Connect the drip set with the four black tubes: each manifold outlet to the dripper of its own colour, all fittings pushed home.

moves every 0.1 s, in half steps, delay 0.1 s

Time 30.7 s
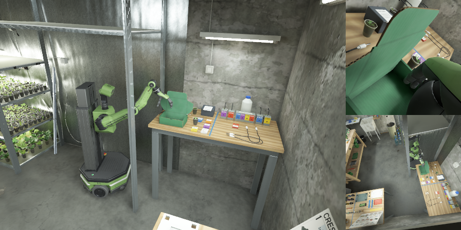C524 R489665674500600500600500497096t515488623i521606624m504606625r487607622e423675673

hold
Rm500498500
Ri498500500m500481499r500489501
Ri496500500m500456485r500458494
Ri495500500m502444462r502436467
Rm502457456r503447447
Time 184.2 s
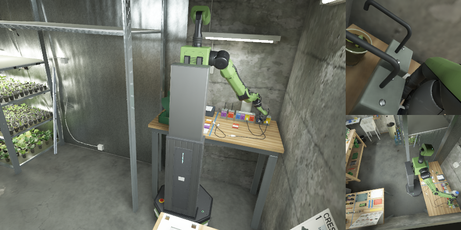C524 R702690670488599504589512455007t514534625i525556627m507555627r490543556e638617626

R503504494t506539480i495482491m498481488r500499502
R503504494t503515495i498498497m499498496r500497506
R503504496500498500500t501495500i500511500m500511499r500499507
Rt501493500i499513500m500513499r500499506
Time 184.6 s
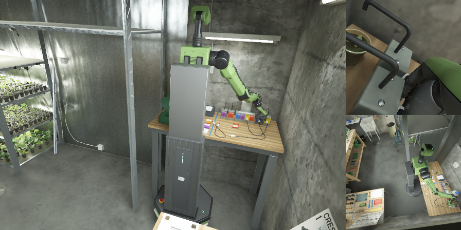C524 R702691670488599504589512455009t514532625i526556626m506555625r490541560e638617625

Rt501493499i500512499m500514500r500499505
R502502498t501495499i498505499m500506500
Ri498500500m500501500
Rt500499500
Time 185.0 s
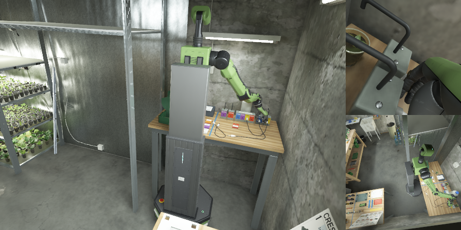C524 R703691669488599504589512456029t515525624i524568625m506569625r490540566e638617625

Rt500501500
R498496498498500500500t500502501
R493472489490494501500
R487450479482486500500
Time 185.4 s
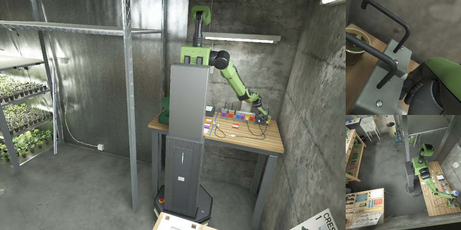C524 R702690669488599503589512456027t516525624i524567626m506568625r490540566e638617625

R476456473482476498500
R466480470486468498500
R460498471490462497500
R462502475495462495500
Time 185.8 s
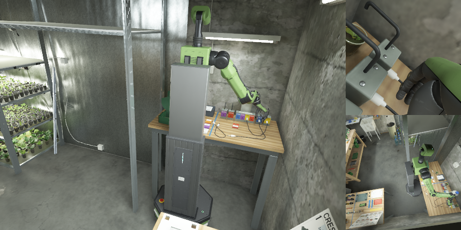C524 R697683663491599489596506472026t516526625i524567626m506568625r490540566e638619615

R465504478501462492500
R467506480503462492500
R469506480503462494500
R469504480503462494500
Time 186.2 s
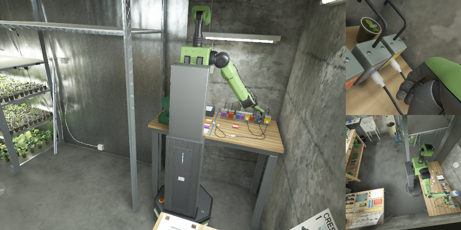C524 R690684658499599488600500500026t516526625i524567626m506568625r490540566e636621599

R469504478505462493500
R467506478503462496500
R467506476503462496500
R465506476502462498500
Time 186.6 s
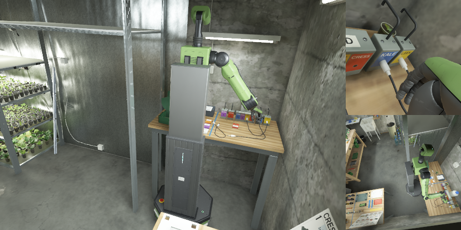C524 R684684654507599491596496527026t516526625i524567626m506568625r490540566e635618584

R464504474502462498500
R462506473500460498500
R460506471498460500500
R458506469498462500500
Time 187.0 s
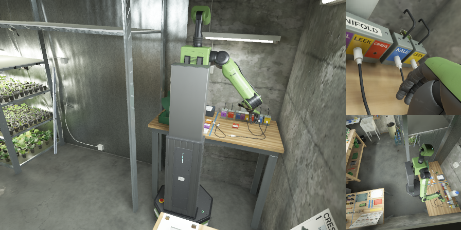C524 R677685648511599494585494553026t516526625i524567626m506568625r490540566e636611572

R458506469498462502500
R458506467496462502500
R453506466496462502500
R453506464497462504500
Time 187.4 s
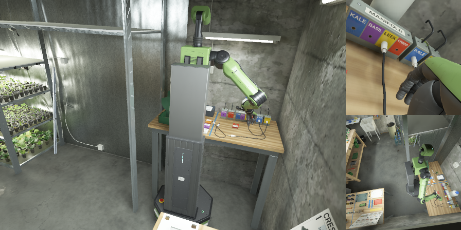C524 R669686642511599494567496574026t516526625i524567626m506568625r490540566e638603563

R451504462497460504500
R451504460497460504500
R448506458497462506500
R446506456499462508500
